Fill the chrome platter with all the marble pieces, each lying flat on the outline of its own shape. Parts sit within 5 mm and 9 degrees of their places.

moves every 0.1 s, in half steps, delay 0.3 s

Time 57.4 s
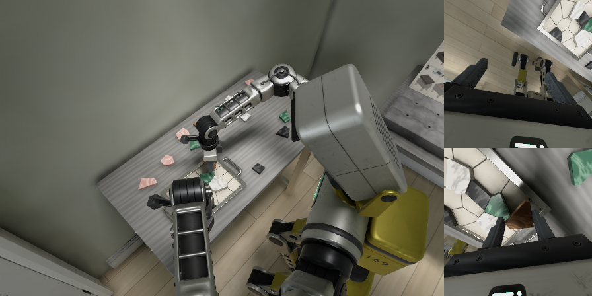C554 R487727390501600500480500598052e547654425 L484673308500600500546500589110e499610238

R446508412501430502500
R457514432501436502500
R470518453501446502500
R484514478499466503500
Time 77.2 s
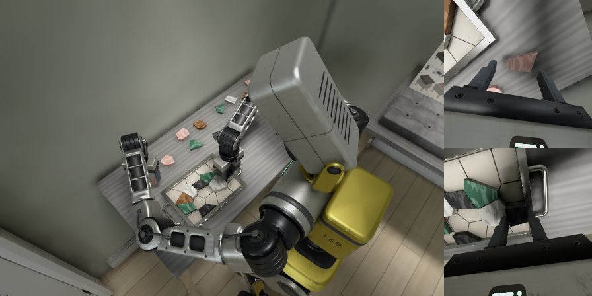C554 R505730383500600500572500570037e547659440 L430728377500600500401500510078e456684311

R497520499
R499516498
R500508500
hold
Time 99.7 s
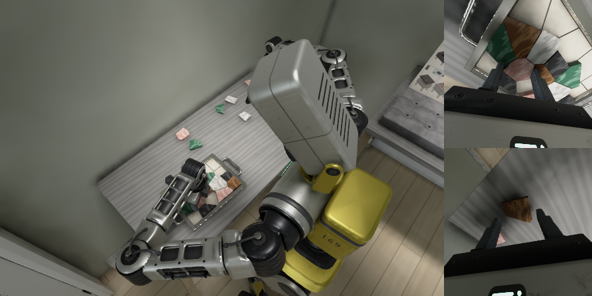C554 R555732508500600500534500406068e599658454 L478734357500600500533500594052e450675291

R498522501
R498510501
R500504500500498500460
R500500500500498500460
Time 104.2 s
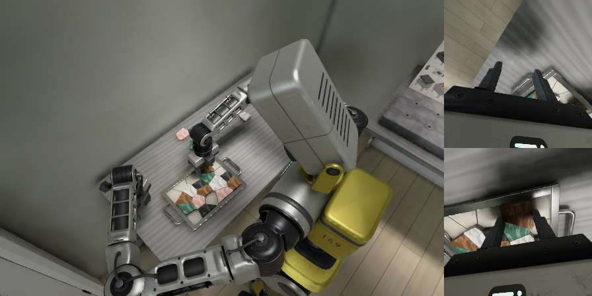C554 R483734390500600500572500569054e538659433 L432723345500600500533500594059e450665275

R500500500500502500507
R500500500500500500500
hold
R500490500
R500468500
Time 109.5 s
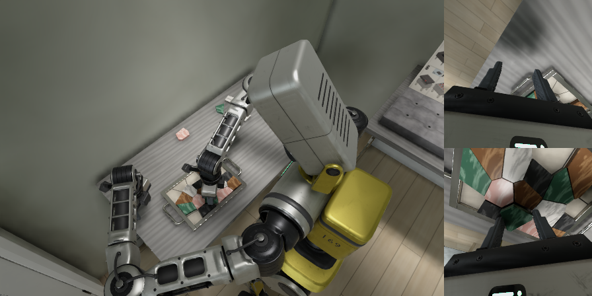C554 R491731361500600500511500599055e528657420 L432723345500600500533500594059e450666275

R500510500
R500508500
hold
hold
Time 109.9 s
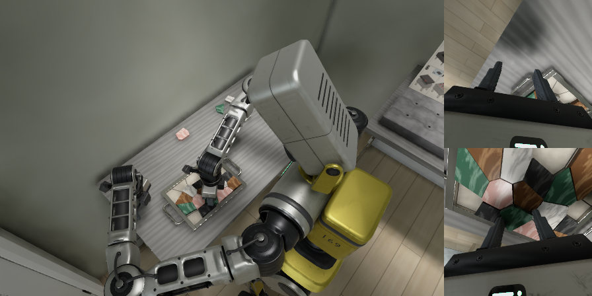C554 R491733362500600500511500599055e528659420 L432723345500600500533500594059e450666275

hold
R500500500500500500510
R500500500500500500507
hold
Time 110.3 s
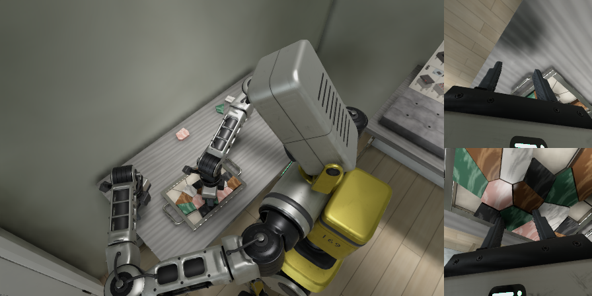C554 R491734362500600500511500599055e528659420 L432723345500600500533500594059e450666275

hold
R500488500
R500468500
R511464515500502500509
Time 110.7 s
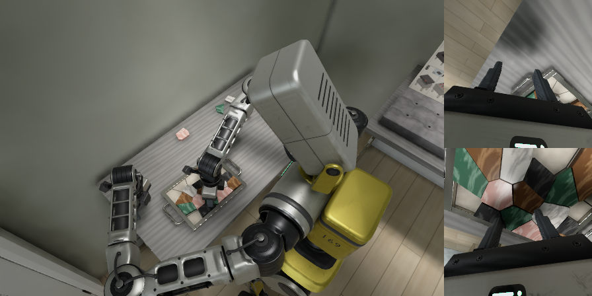C554 R491734362500600500511500599062e528659420 L432723345500600500533500594059e450666275

R529482545500506500500
R549498572500508500500e550486568
R561504590500508500500e567482577
R568504593499508498500
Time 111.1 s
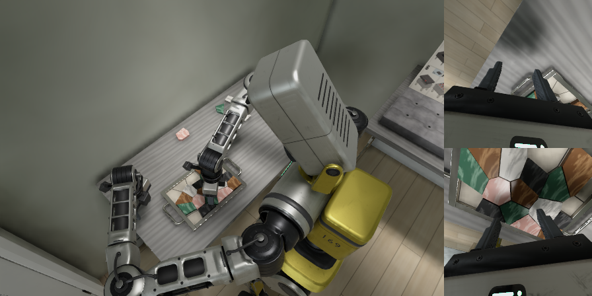C554 R492729364500600500512500599071e529657422 L432723345500600500533500594059e450666275

R570504593499508498500
R574502592500508500500
R576502591502508499500
R577502588502508499500
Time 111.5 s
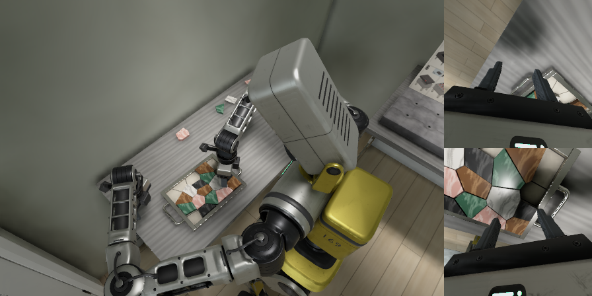C554 R505729382500600500518500598071e542654437 L432723345500600500533500594059e450665275

R577502588499508498500e621486542
R579500588499508498500
R580500585502510499500
R584500582502510499500
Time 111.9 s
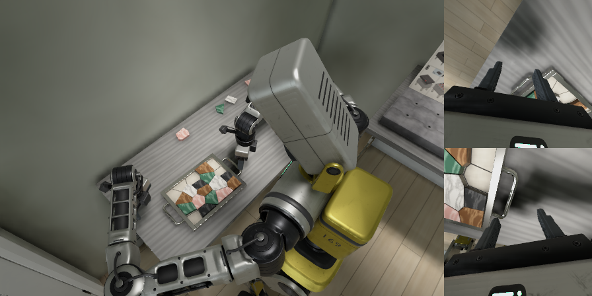C554 R522730401500600500524500597071e565653450 L432723345500600500533500594059e450665275

R586500581499508498500
R587500581500508500500
R589500578502508499500
R587502573502508499500
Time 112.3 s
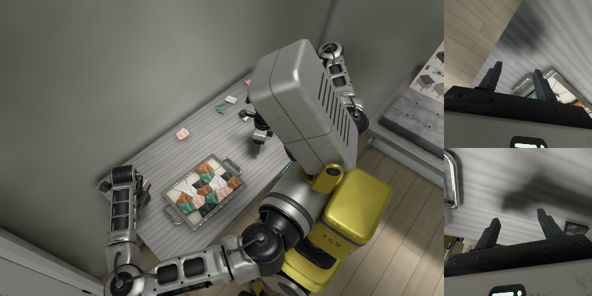C554 R539730419500600500530500595071e594652455 L432723345500600500533500594059e450665275

R583504568499508498500
R572506559499508498500
R554510543501508497500
R534510527502506499500
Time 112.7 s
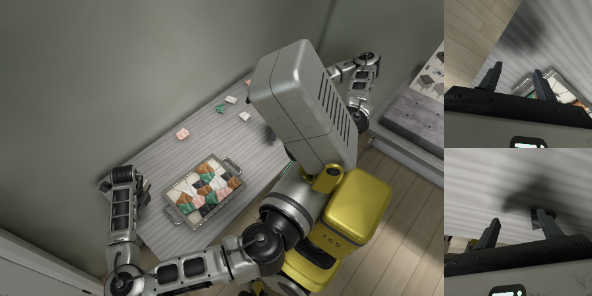C554 R558730434499600500535501594071e624655447 L432723345500600500533500594059e450665275

R514506512
hold
hold
hold
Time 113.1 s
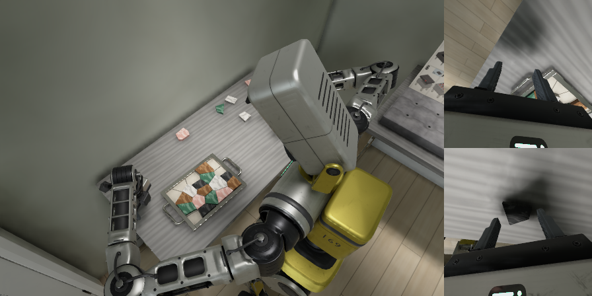C554 R568732442500600500540500592071e637658438 L432723345500600500533500594059e450665275

hold
R498516501
R498532501
R500532500
R500522500
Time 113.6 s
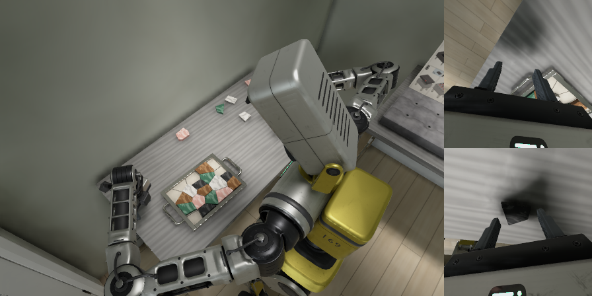C554 R568732443500600500540500592071e638658438 L432723345500600500533500594059e450665275

hold
R500504500500500500460
R500502500500500500460
R500500500500500500460
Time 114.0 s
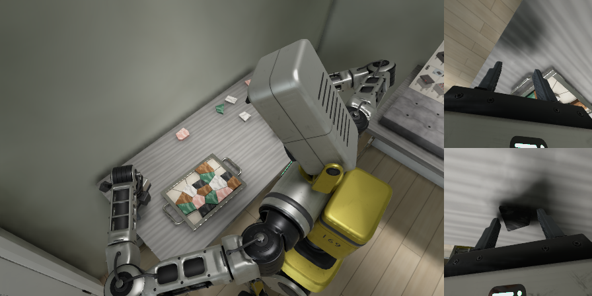C554 R568738443500600500540500592071e636658439 L432723345500600500533500594059e450665275

R500500500500500500490
R500496500500500500490
R500478500500500500490
R495456497500498500500
R472450484500486500500
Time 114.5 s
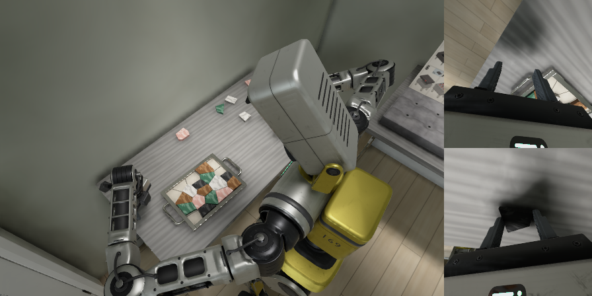C554 R568738443500600500540500592056e636658440 L432723345500600500533500594059e450665275

R441456469500474500500
R413470453500464500500
R397486443500462500500
R390496439500462500500e355478553
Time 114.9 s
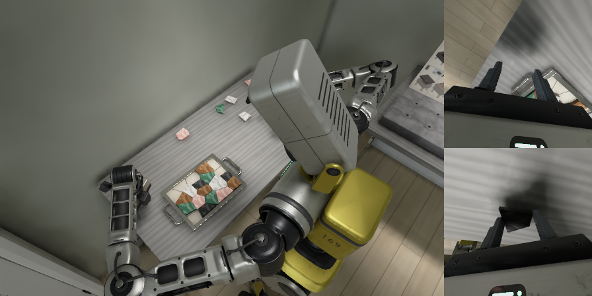C554 R566731441500600500536500593056e636657440 L432723345500600500533500594059e450665275

R387498438500462500500e347478540
R389498437500462500500e349482522
R389500437498462501500e352490504
R389500437498460501500e360494491
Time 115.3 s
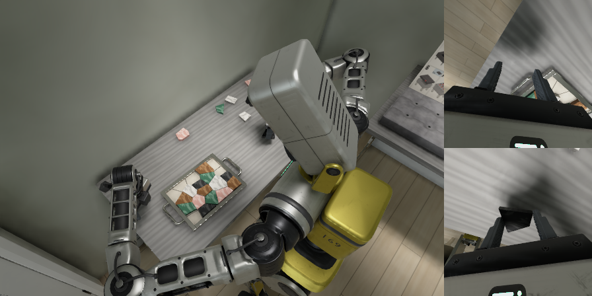C554 R545727430500600500510500599056e611654452 L432723345500600500533500594059e450666275

R387500438499460503500e366500476
R387500438501462502500e376504467
R388500440501462502500e383506456
R389498437501460502500e390506447
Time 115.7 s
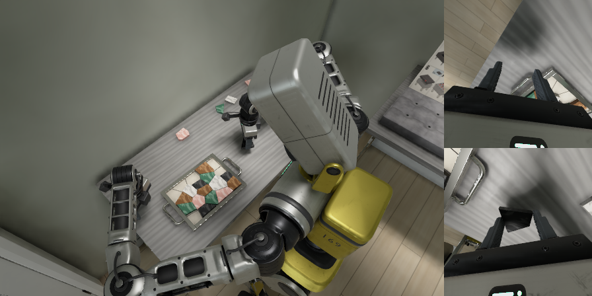C554 R521727418501600500482500598056e580651454 L432723345500600500533500594059e450665275

R392500439500460500500e395510437
R395498442500462500500e409510435
R405496447499464503500e422512435
R423494458499468503500e442512445
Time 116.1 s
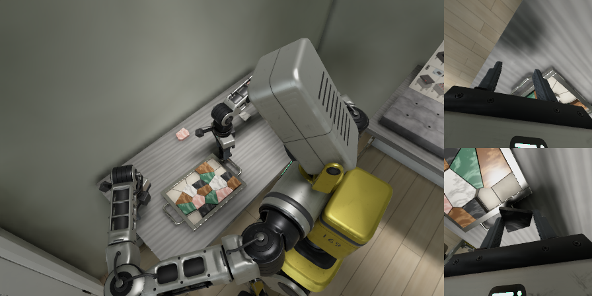C554 R498727405500600500454500589056e554652445 L432723345500600500533500594059e450665275

R445496472501472502500e459510457
R470498487501482502500e480504477
Re494500494
hold
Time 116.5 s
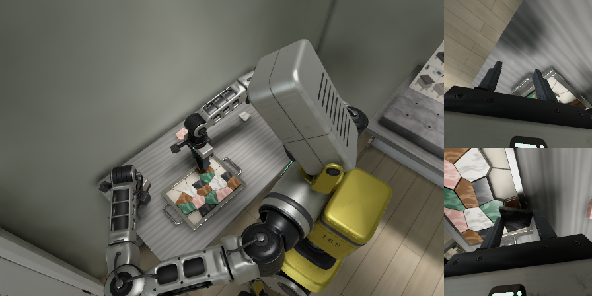C554 R478726393500600500433501574056e536655432 L432723345500600500533500594059e450665275

R501500502
hold
hold
B500500504
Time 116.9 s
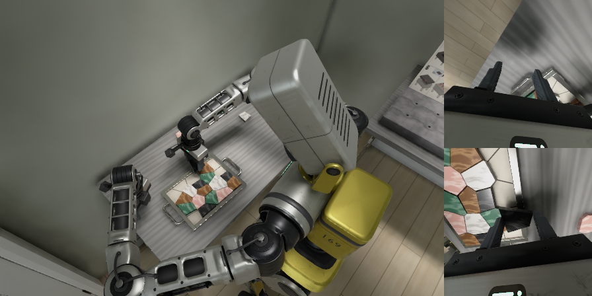C554 R474726392500600500427500568056e534655429 L432723345500600500533500594059e450665275

B502500517
B506500535
R499500498 B509500551
L499500496 B510501561
R499500498 B510501565
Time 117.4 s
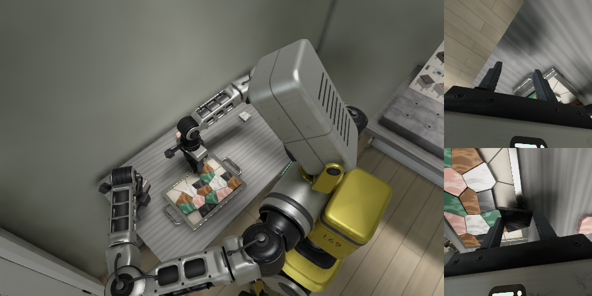C554 R473726390500600500426500567056e532655428 L432723343500600500532500595059e451665273

B509501563
B508500553
L501500502 B506500539
B503500521
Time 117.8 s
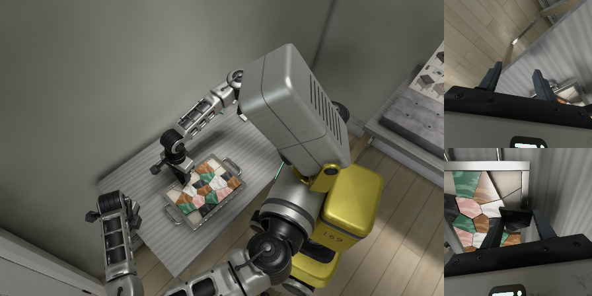C554 R460726375500600500416500554056e512655423 L428723322500600500515500599059e459665257

R501498502 L499500503
L499500504
hold
R500500500
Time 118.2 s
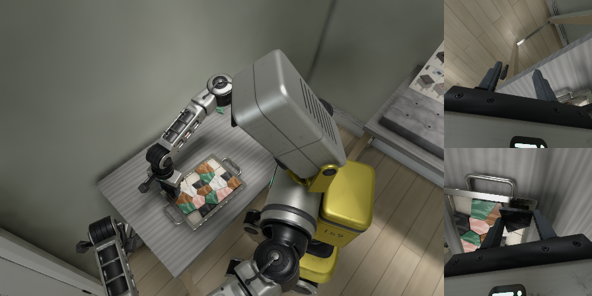C554 R453726364500600500410500543056e499655417 L428723306500600500503500600059e466665246

L499500498
hold
hold
R501518502
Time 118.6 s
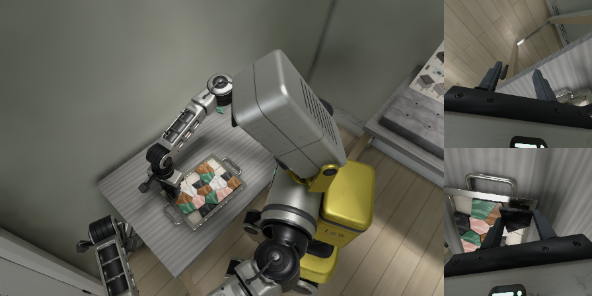C554 R453726364500600500410500543056e499655418 L428723307500600500503500600059e466665246

R501536502
R503540501
R506528500
R504516501
R500508500
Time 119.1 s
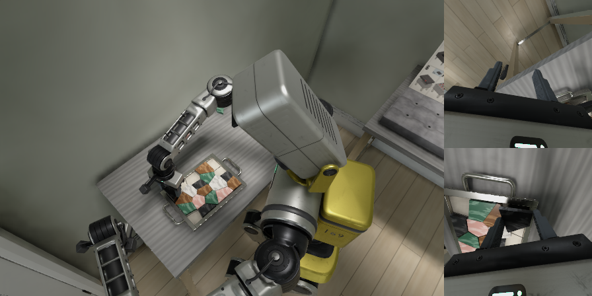C554 R453730364500600500410500543056e499657417 L428723307500600500503500600059e466665246

R497504499
hold
hold
R500500500500500500510
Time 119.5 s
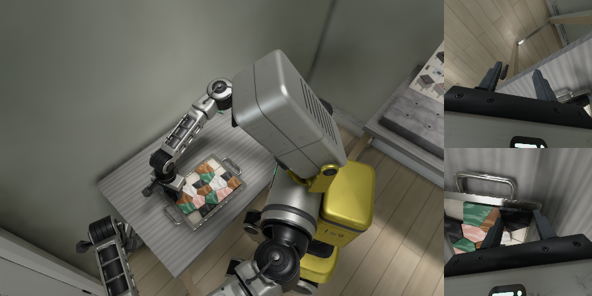C554 R454734364500600500410500543056e499660417 L428723307500600500503500600059e466665246

R500500500500500500507
hold
hold
R500496500
